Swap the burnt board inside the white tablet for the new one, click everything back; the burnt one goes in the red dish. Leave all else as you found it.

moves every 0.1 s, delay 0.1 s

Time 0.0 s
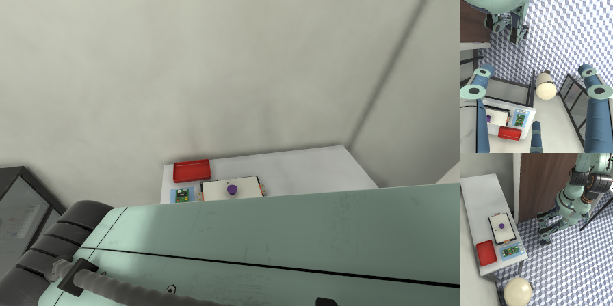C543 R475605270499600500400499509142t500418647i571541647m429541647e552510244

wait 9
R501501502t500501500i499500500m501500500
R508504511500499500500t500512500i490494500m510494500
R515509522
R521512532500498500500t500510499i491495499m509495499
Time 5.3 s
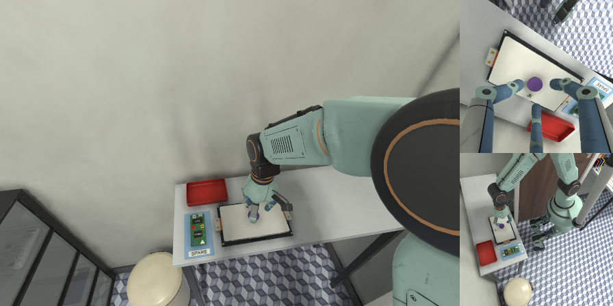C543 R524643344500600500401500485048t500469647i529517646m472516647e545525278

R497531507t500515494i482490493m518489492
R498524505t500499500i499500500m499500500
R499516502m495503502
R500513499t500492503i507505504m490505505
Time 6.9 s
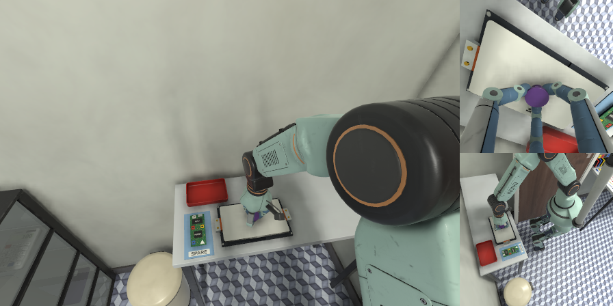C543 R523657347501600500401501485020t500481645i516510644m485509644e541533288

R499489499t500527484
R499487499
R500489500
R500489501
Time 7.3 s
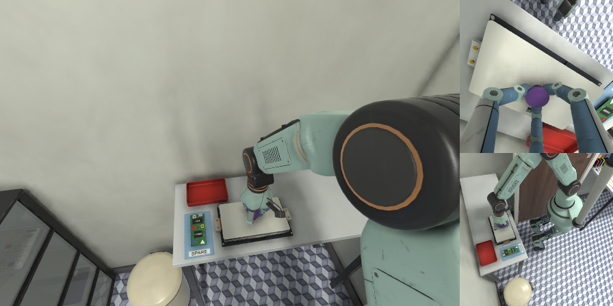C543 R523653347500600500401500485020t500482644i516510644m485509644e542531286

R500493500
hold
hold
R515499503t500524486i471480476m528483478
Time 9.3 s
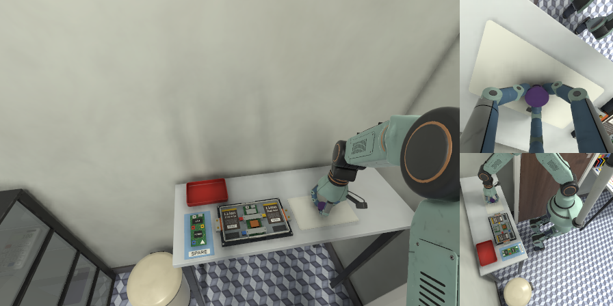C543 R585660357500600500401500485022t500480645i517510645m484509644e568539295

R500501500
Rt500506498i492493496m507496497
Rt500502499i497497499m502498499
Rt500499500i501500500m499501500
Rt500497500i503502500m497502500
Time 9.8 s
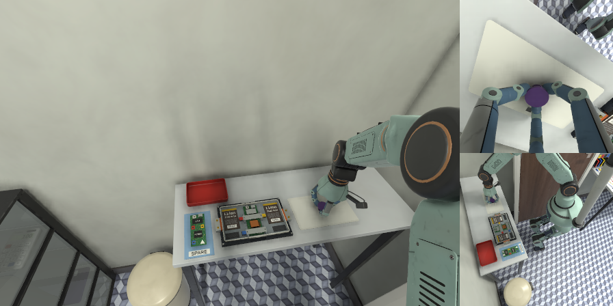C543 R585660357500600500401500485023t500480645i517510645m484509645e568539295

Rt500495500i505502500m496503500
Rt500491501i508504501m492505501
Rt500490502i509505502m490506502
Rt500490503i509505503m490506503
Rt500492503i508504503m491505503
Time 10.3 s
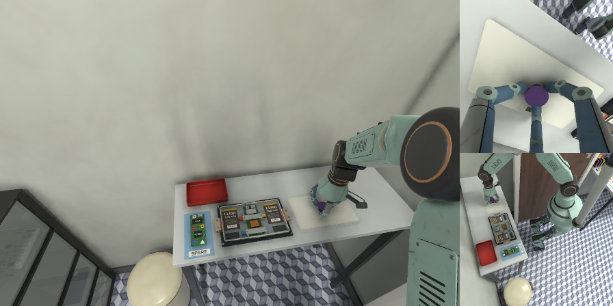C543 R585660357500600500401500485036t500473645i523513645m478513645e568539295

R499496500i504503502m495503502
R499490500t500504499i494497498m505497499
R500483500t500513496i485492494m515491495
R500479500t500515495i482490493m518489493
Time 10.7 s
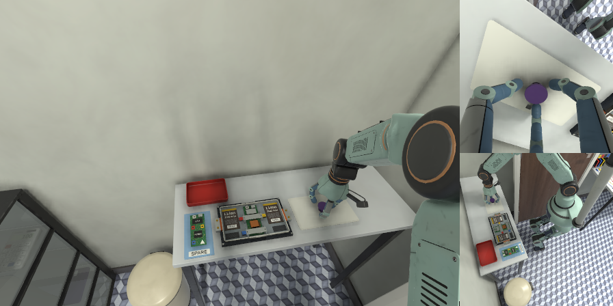C543 R585658357500600500401500485047t500467647i527515647m473516647e568538294

R500485500t500497501i505503502m496502501
hold
hold
Rm495503502
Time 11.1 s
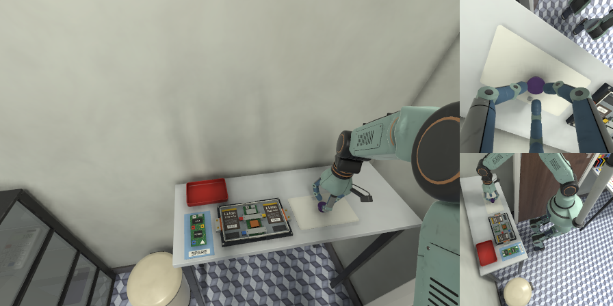C543 R585652357500600500401500485034t500473646i521513645m479512645e567535291

R499499499t500505500i495497500m504498501
R491495497t500511500i490494500m510495500
R480491494t500511500i490494500m511494500
R466492489500500498500t500503500i499499499m502499499
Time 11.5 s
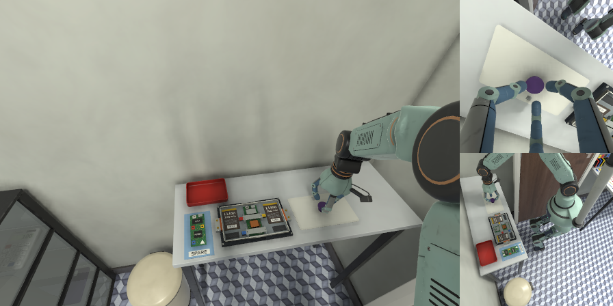C543 R583651356500600500401500485032t500476646i521512647m479512647e566535290

R456496485501500497500t500504498i494496497m506496497
R451498483501500495500t500504500i497498500m503498500
R450499482501500494500t500504499i496497499m505497499
R450499483501500493500t500507497i492495496m509495496
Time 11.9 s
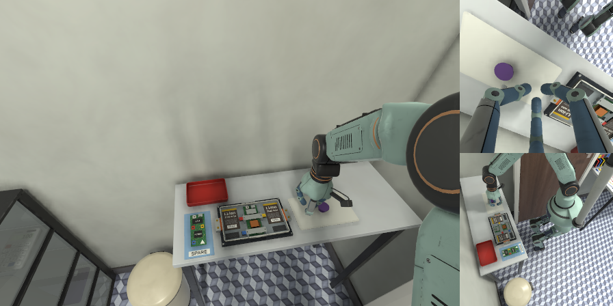C543 R565649351505600501401505485017t500483645i514508645m486508645e558529285

R450498483501500493500t500501501i500500501m500500501
R449499483500500493500t500501500i498499499m502499499
R451499483500500494500t500505498i493496497m506496497
R458499486501500496500t500501500i499500500m501500500
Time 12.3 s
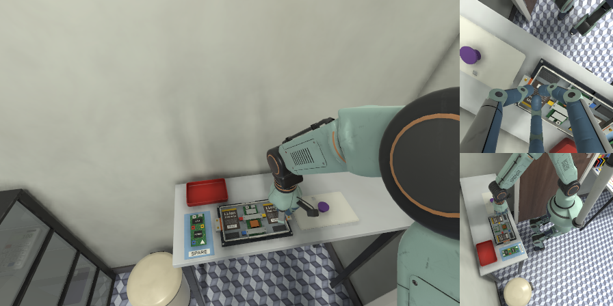C543 R543648343516599503402516485009t500486645i511506645m490506645e547526281

R468499489501500498500t500503499i496498498m504498498
R483499494500500499500t500496503i506504504m494504504
R495500498t500496502m494503503
Ri505503503
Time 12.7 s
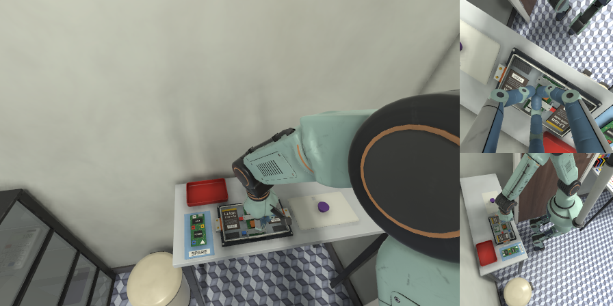C543 R529648339521598504403521485003t500489645i508505644m492504644e541526279

hold
R501501500t500497500i503502500m497502500
R502506499
R503513497
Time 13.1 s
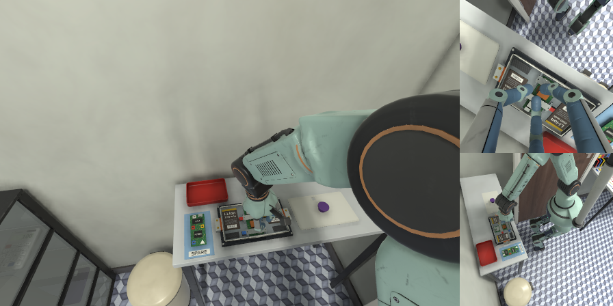C543 R529648338521598503403521485015t500484646i513508647m487507646e541526279

R503517497
R503517497
R502514498
R501511499
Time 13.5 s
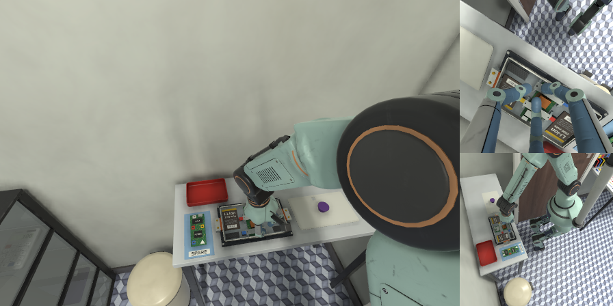C543 R530654337521598503403521485019t500483646i515509647m485509646e540528282

R500506500
hold
hold
Rt500504500i498499501m503499501
hold
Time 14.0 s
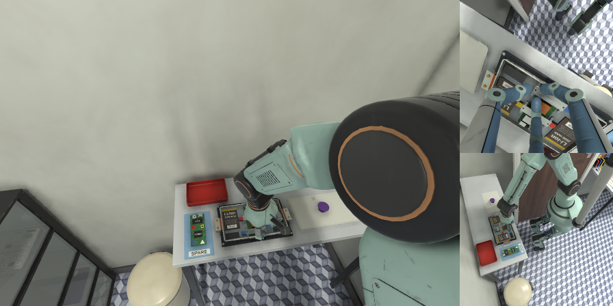C543 R530657337521598503403521485017t500483646i514508646m485508646e540529284

Rt500504500i497498501m504498500
Rt500504501i497498501m502499500
Rt500504500i496498500m500500499
Rt500505500i495497500
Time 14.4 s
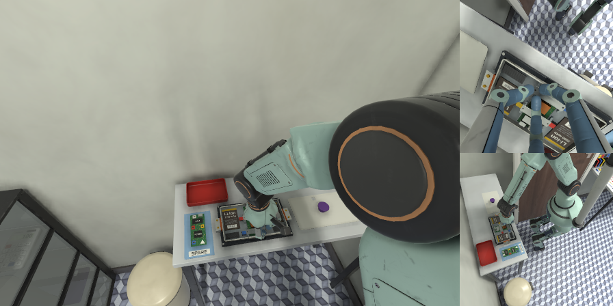C543 R530657337521598503403521485011t500487647i512506647m487507647e540529284

Rt500506500i494497500m500501500
Rt500505500i494497499
Rt500502500
Rt500507496i487493493m510495495
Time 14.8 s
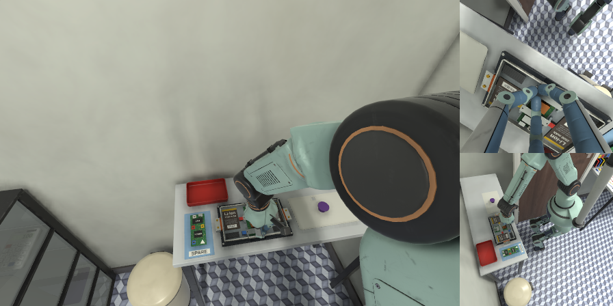C543 R530657337520598503403521485005t500494647i510506648m487507647e540529284

Rt500516490i476486483m522488486
Rt500524483i466481471m532482475
Rt500517488i471484478m527485481
Rt500508494i478489486m519490488
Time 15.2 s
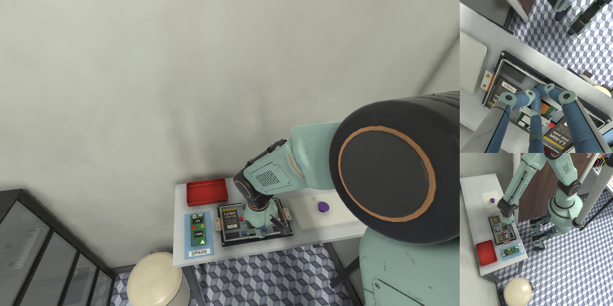C543 R530657337520598503403521485000t500500644i509504647m488506646e540529284

Rt500501499i486494493m511495494
Rt500496501i493499497m504499498
Ri494499497
hold
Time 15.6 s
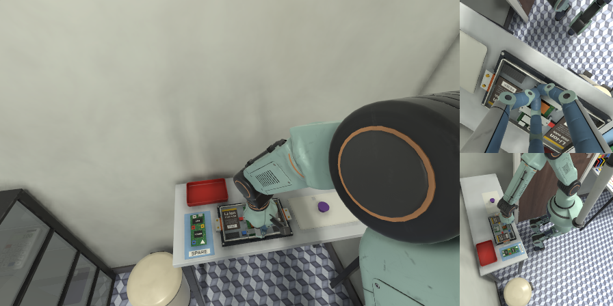C543 R530657337520598503403521485001t500498644i510504647m488506647e540529284

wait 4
R501501501
R501500501
R501499501
R501498501
hold
R501497501
Ri493497497
hold
R500496500t500509495i481489488m516490490
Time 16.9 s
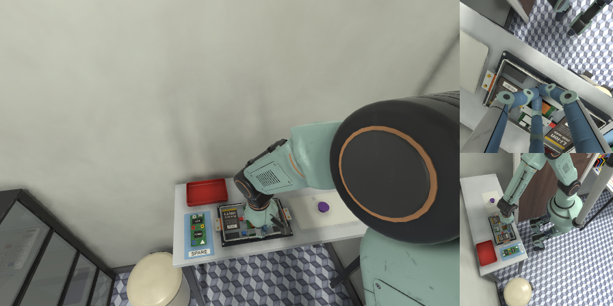C543 R531657337521598503403521485003t500496644i510506648m489508647e540529283

Rt500519487i470483475m527483478
R501496500t500520485i467482471m531482474
R501498500t500513492i473488480m524488483
R500498500t500504498i480493488m516494491
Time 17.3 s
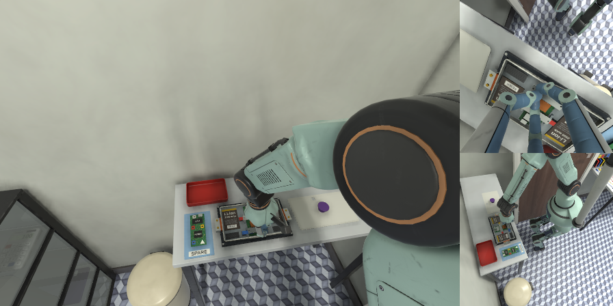C543 R531655337521598503403521485001t500504640i511500646m489502645e540528283

R500498500t500490507i488502496m508503497
R500497500t500497503i478498488m519498490
R500495500t500510492i467490474m531491477
R499493500t500507496i469492480m528492482
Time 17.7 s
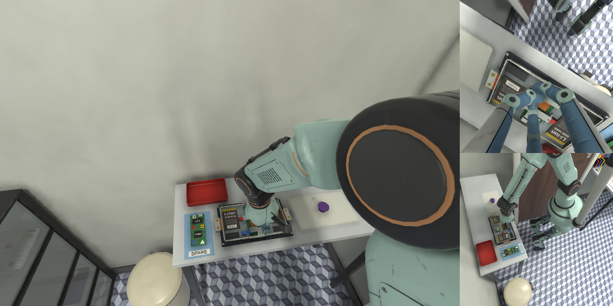C543 R531654337521598503403521485003t500508639i509496646m488498645e540528282

R499492500t500498502i477497488m520498490
R500491500t500497504i473497485m525498487
R500490500t500494505i484502492m515500493
R500494500t500490508i490505497m508503498
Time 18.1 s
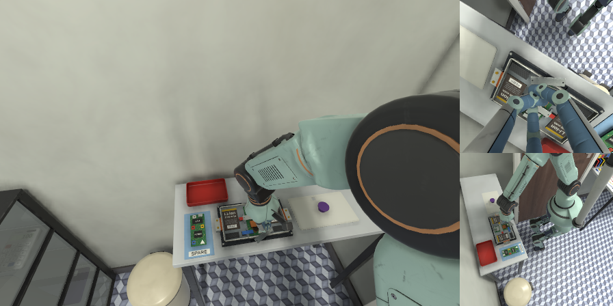C543 R531651337521598503403521485004t500513636i504491643m494496643e541526280

Rt500487509i495507500m503506501
Rt500485509i497509501m501507501
Rt500484509i499510502m499508502
Rm500506501
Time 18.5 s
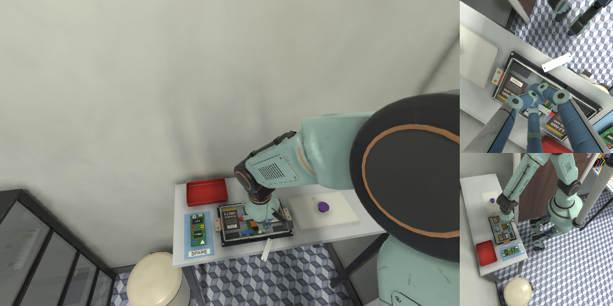C543 R530650337521598503403521485002t500510638i506494645m491499645e541526279

R499499502t500488507i496506500m502505500
R497497506500500501500m504504500
R495495510i494505499
R494495513499500502500
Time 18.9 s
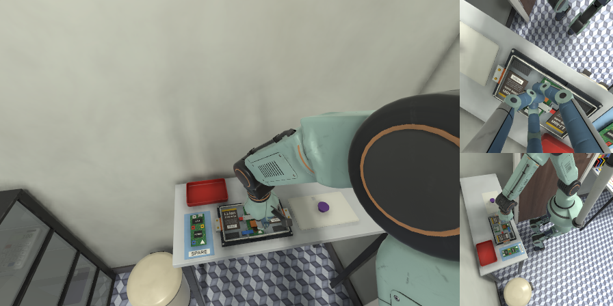C543 R530649339520598503403520485002t500507639i508496646m489500646e541526280

R494497512499500503500
R497499506i495505499
hold
hold
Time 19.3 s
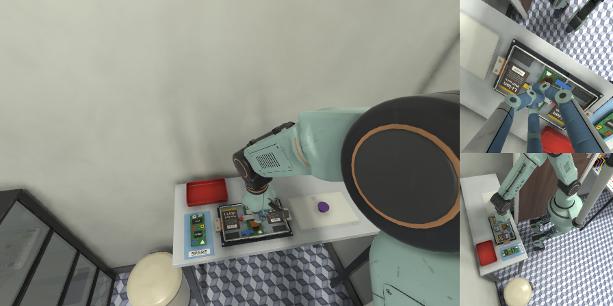C543 R528647343517598502403517485002t500507640i508496646m489500646e541527281

Ri494505499
hold
hold
hold
Ri494505500
hold
hold
hold
Rt500490506i495506499
Rm504505500
hold
Ri494505500m504504500
hold
Ri494506500
Rt500490507i495506500m504504500
hold
Rt500490506
Ri495506499
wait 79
B499499502
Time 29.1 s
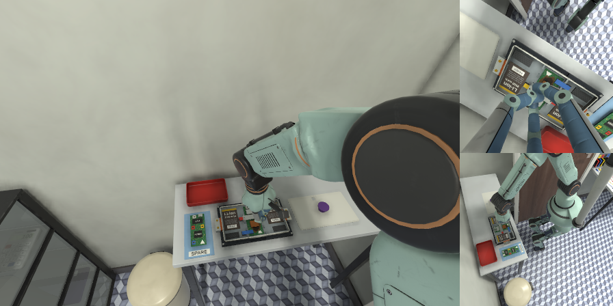C543 R528647343517598502403517485002t500506641i509496647m489500647e541527281

B495498511
B489495525
R500499499 B483492540
B478490552
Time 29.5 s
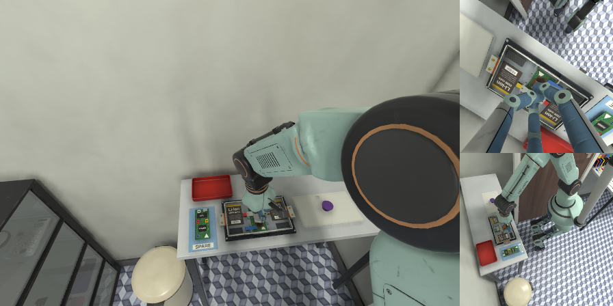C543 R528647342517598502403517485002t500506641i509496647m489500647e541527282

B475488562
B472486568
B471486571
B471486572
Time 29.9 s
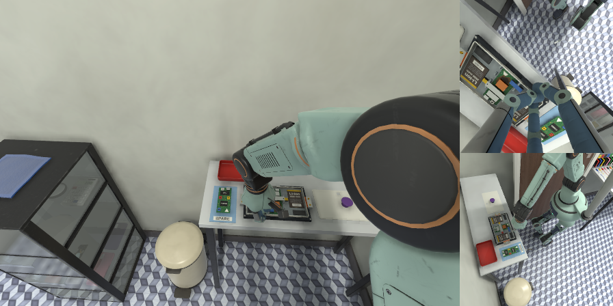C543 R528647343517598502403518485002t500506641i509496647m489500647e542527283

B473487567
B475488561
B480490549
B484493537
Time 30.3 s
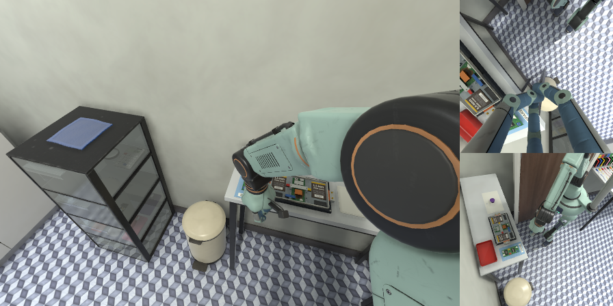C543 R528647343517598503403518485002t500506641i509496647m489500647e541527283

B490495524
B496498510
hold
hold
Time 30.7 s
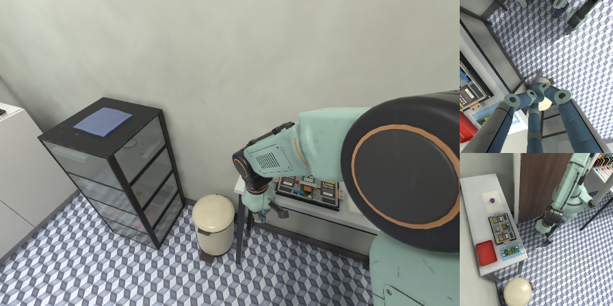C543 R528647343517598503403517485002t500506641i509496647m489500647e540527282

hold
hold
hold
R502501499500501500500i496504499m503502499
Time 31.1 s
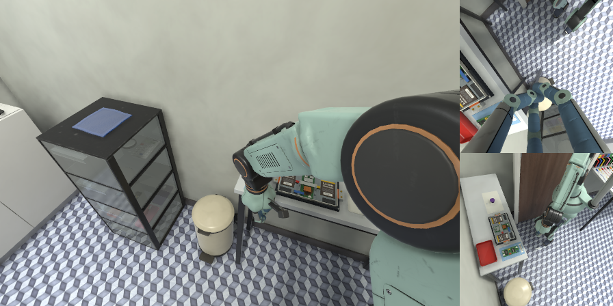C543 R528647343517598502403517485002t500506641i509496647m489500647e541527281

R512503490500506500500t500489506i497505500m502503500
R524506480500511500500t500483506i502508500m498505500
R534509472500518500500t500478505i507512500m494507499
R539513468500524500500t500478505i507512500m495507499
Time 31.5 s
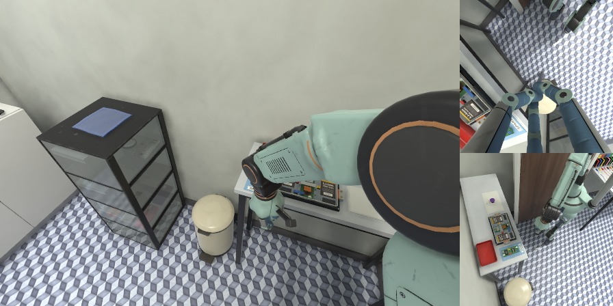C543 R535649337517599500402517497001t500500642i512498647m487502647e543526280

R538520469500528500500i504509499m497506499
R535528472500531500500
R529537477499534499500m499502500
R521545483499536499500t500498500
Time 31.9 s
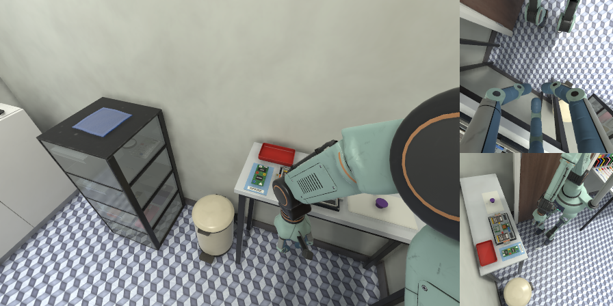C543 R551660323515599493410517540021t500482646i516509646m484509646e549525279

R512551491500537500500
R506554496500538500500
R503554499500539499500
R501554500500541499500
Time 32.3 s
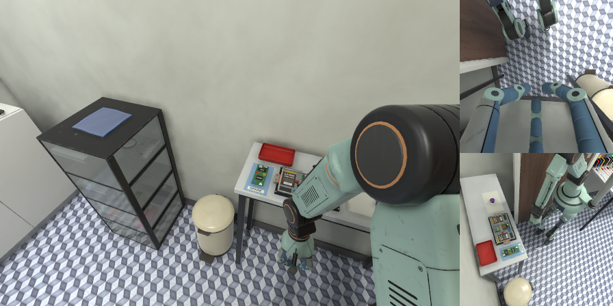C543 R556682319509598485447518583023t500480646i517510646m483509646e552538294

R500554500501540500500
R500555500501540500500
R501554501501539500500
R501554501501537500500
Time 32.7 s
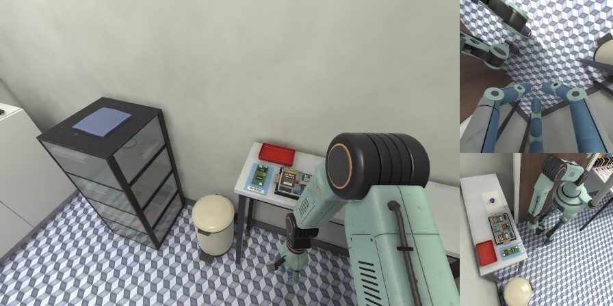C543 R556707319499598482504518598023t500480646i517510646m483509646e555558309

R501554501501536500500
R501554502501534500500
R502554503501531500500
R502555503501529500500
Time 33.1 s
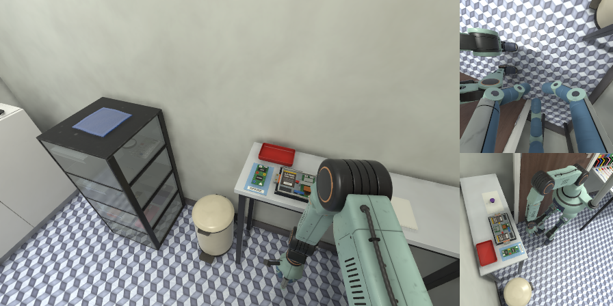C543 R556731320491598485555518582023t500480646i517510646m483509646e560580318

R502555503501526500500
R501554504501521500500
R501553505501512500500
R502555505501505501500
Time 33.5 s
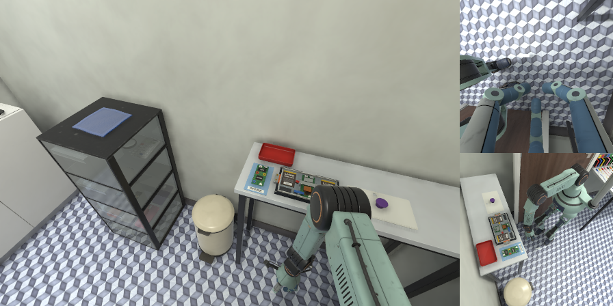C543 R557755321487599489580517557023t500480646i517510646m483509646e563604320

R502555505
R502553504
R501549504
R501542504
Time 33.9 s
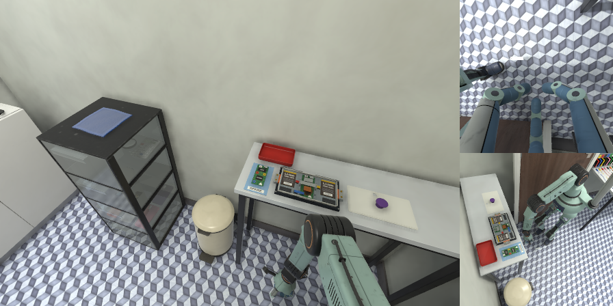C543 R558780322485598490581518555023t500480646i517510646m483509646e564629316

R501525503
hold
R500500501500500499500
hold
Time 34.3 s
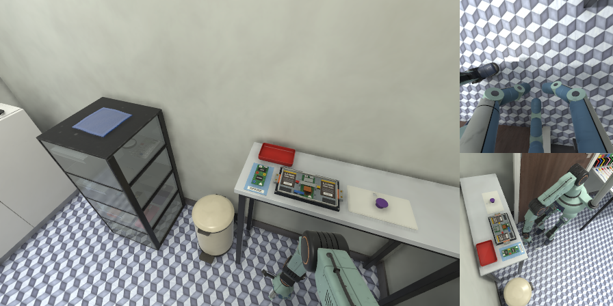C543 R558789323485598490581518556023t500480646i517510646m483509646e564642311

hold
R500500500
R500504499e500504500
R500511499e500511499
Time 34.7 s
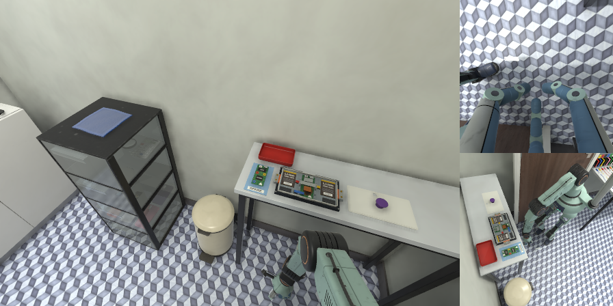C543 R558789323486599490581517556023t500480646i517510646m483509646e563642311

R500518499e500518499
R500522500e500523498
R500525500e500526497
R500524501e500525497
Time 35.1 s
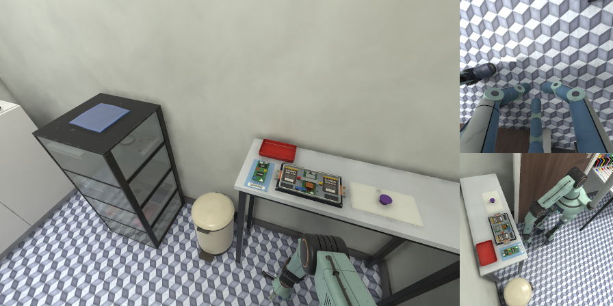C543 R558790322486598490581517556023t500480646i517510646m483509646e563642310

R500521500e500521500
R500520500e500520501
R500519500e500518502
R500520501e500519503
